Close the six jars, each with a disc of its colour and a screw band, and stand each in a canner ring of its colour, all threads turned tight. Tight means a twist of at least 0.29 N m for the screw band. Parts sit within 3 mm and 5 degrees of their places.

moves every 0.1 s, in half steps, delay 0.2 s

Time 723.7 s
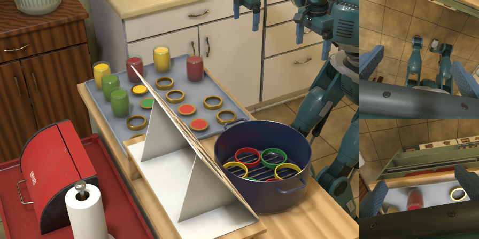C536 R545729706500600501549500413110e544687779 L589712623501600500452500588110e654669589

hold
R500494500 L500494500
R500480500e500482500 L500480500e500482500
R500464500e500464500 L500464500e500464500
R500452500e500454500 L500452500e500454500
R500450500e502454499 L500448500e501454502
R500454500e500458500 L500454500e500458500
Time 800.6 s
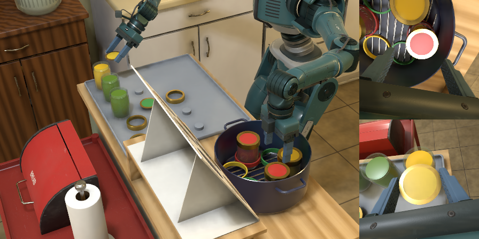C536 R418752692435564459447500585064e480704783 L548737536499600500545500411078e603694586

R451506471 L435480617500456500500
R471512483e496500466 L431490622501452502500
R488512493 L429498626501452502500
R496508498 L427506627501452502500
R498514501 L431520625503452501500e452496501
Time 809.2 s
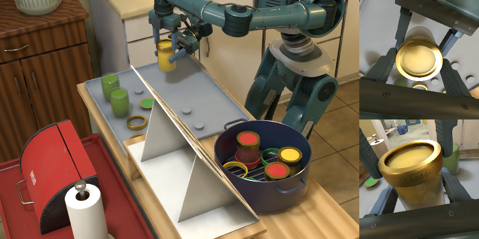C536 R468746680435518426425500566066e488727794 L472736684499600500564501423070e531690636

R502498499500454500500 L503502501496616498500
R502496499500456500500 L503502501496616498500
R502496499502454499500 L504502499496618498500
R502496499502454499500 L504502499498618497500
R501496497500456500500 L503502501498618497500
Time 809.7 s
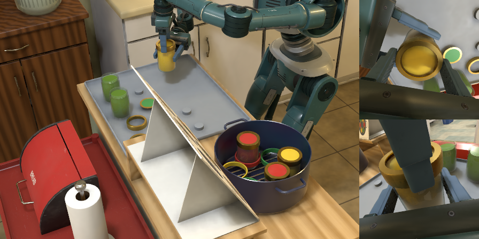C536 R470746679471518406404500529066e490720804 L472736684499600500465500406070e531691637

R499496498499456498500 L503502501499616498500
R500496500499456498500 L504502502499616498500
R500496500501456497500 L506502501499616498500
R500496500501456497500 L504502502499618498500
R500496500499456496500 L503502501499618498500
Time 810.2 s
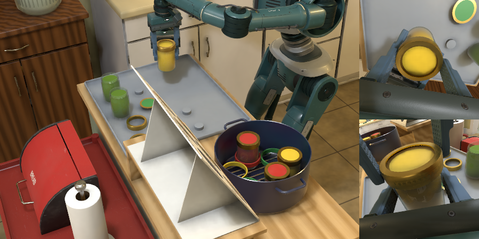C536 R472746679513519403401498487066e488720801 L472736684499600500401499483070e531691637

R498496501499456496500 L504502502499616498500
R498494501499456496500 L504502502499618498500
R497494499501456497500 L506502501501618497500
R497494499501456497500 L506502501501618497500
R497494499501456497500 L507502503499616496500
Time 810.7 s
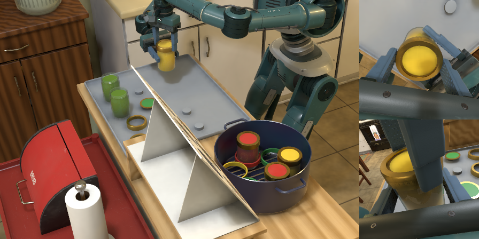C536 R474747680552520417415498447066e483720786 L472737684499600499436500577070e531692637

R497496502501458497500 L506502505499614496500
R496496501502464499500 L506502505499602496500
R496496501502470499500 L508502504499586496500
R494494499502478499500 L508502504501564497500
R494494499502484499500 L507502507502544496500
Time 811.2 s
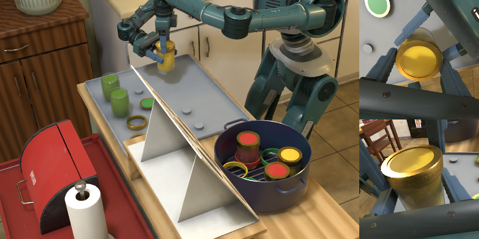C536 R475747681580520443442499419066e481719765 L472737683499600499527501596070e531692637

R499494498501490497500 L506500508501526497500
hold
hold
hold
B500503500
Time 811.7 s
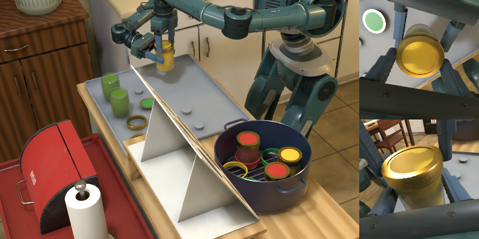C536 R474747682584520450449499414066e481719759 L472737683499600499549501587072e531692637

L504502509 B500508500
B500513500
B500518499
B500522499
B500526499
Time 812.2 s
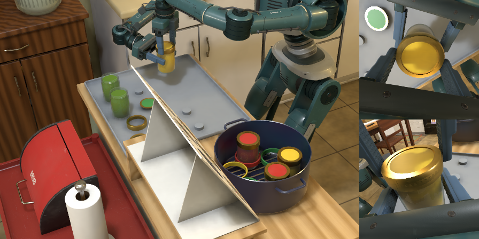C536 R476747677584520450449499414066e483719755 L474737679499600499549501587072e533692632

B500530499
B500533499
B500536499
B501537499
B501538499
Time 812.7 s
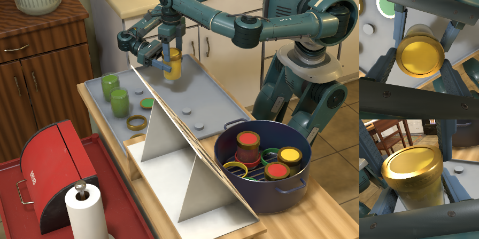C536 R483747663584520450449499414066e490719741 L481737664499600499550501587072e539692618

B500538499
B500537498
B500536498
B501534499
B500532499
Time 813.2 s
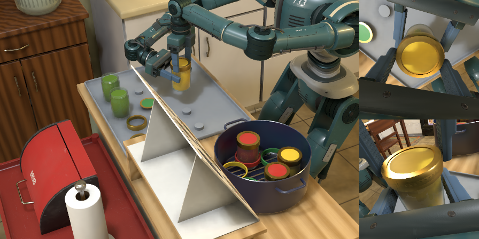C536 R491747646584520449448499414066e498719723 L488737647499600499550501586072e546692600

B500528499
B500524499
B500520500
B500515500
B500510500
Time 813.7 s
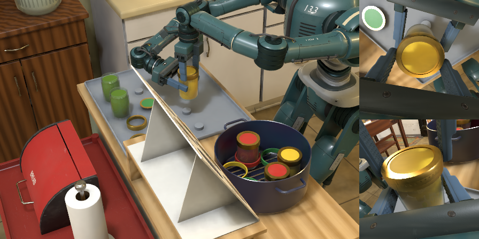C536 R496747633584520449448499414066e504719711 L494737634499600499551501586072e552692587

hold
hold
hold
hold
hold
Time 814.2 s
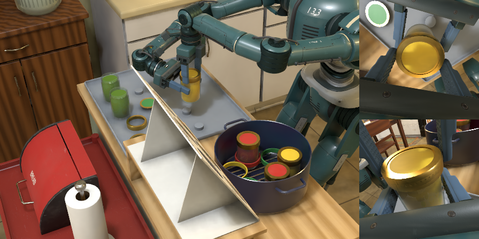C536 R497747631584520449448499414066e504719708 L495737632499600499551501586072e553692585

R500500500500500500522 L500498500502498499500
L501498502502494499500
hold
L502494499503496501500
L508486494501490502500
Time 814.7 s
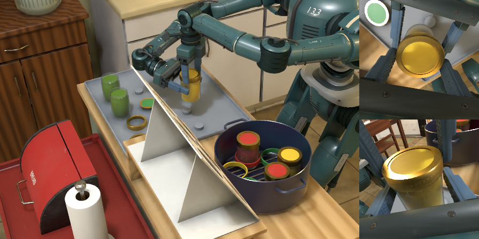C536 R497747631584520449448499414083e504719708 L495737632500600499549500587072e553692585

R500502500500502500500 L519476489500478500500
R495502496500510500500 L538460481500460500500
R485504493500522500500 L550448473503444501500
R474510486499544498500 L548442464501434502500
R460516481499562498500 L537450455500430500500e534458455
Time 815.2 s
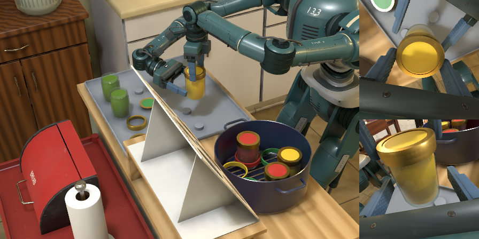C536 R495747630580520443442499419088e504719712 L502730628500600500523500597072e556689578

R449518482499572498500 L530468434500428500500e540460448
R444520482499576498500 L527484409502428499500e551480433
R445520484500578500500 L530494385502428499500
R442520486502580499500 L534496370500428500500
R443520491507580500500 L535496364500428500500
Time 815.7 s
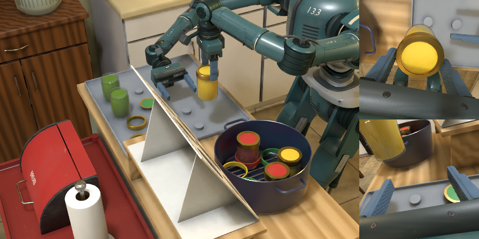C536 R483752625532520407405499467088e508724735 L510723609500600500460500592072e568683562

R442522494512580499500 L535496364500428500500
R443522495516578499500 L534498365500430500500
R444524500520576494500e467412467 L533498368500432500500
R443522505523576491500 L530498380500434500500
R445530511525578487500 L527498391498436501500
